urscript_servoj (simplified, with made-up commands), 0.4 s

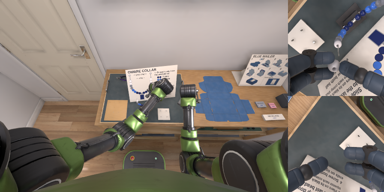R joints 1 -3 117 -25 -83 -143, 480 -274 1027, -1 0 -100, -74 67 0, 20, tips 0 -19 129, 12 18 131, -12 18 131. L joints -40 22 81 -40 -95 -104, 528 -66 1001, 0 0 -100, 75 66 0, 5, tips 0 12 128, 12 -10 130, -12 -10 130. Torso joints 780. Base. Camera 100 -1 1769, 50 1 -87, 1 -100 0
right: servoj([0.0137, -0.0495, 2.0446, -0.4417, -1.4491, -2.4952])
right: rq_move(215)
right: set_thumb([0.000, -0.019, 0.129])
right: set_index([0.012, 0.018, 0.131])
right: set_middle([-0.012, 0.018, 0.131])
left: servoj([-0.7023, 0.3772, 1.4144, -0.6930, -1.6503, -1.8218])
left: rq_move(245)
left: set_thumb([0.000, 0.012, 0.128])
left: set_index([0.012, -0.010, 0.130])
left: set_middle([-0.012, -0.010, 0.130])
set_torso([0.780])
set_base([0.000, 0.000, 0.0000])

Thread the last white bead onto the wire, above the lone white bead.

right: rq_move(214)
left: servoj([-0.6977, 0.3730, 1.4141, -0.6920, -1.6442, -1.8224])
left: rq_move(255)
left: set_thumb([0.000, 0.009, 0.126])
left: set_index([0.012, -0.007, 0.128])
left: set_middle([-0.012, -0.007, 0.128])
